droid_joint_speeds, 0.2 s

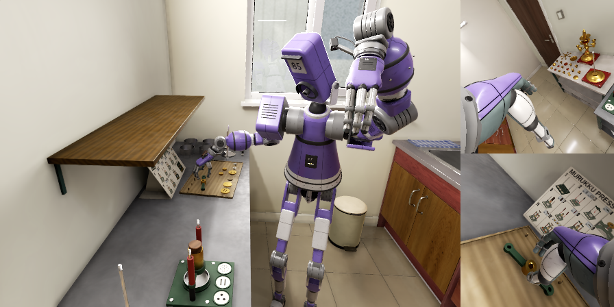R joints -36 7 71 104 65 -49 -18, -5 -594 58, 2 -2 -100, 66 -75 3, 45, tips 15 17 124, 24 77 126, 7 77 126, -10 40 66. L joints 131 12 -42 54 48 -112 26, 586 121 620, 0 0 -100, -100 0 0, 96, tips 15 12 123, 21 -106 124, 4 -106 125, -13 -107 122. Torso joints 472. Base. Camera 1240 104 783, -85 -36 -38, -39 92 0

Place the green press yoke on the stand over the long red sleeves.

[0.08, 0.00, -0.09, -0.13, -0.02, 0.10, -0.10, 0.53, 0.000, 0.000, 0.000, 0.000, 0.000, 0.000, 0.000, 0.000, 0.000, 0.000, 0.000, 0.000, 0.00, 0.00, 0.00, 0.00, 0.00, 0.00, 0.00, 0.00, 0.000, 0.000, 0.000, 0.000, 0.000, 0.000, 0.000, 0.000, 0.000, 0.000, 0.000, 0.000, 0.000, 0.000, 0.000, 0.00]
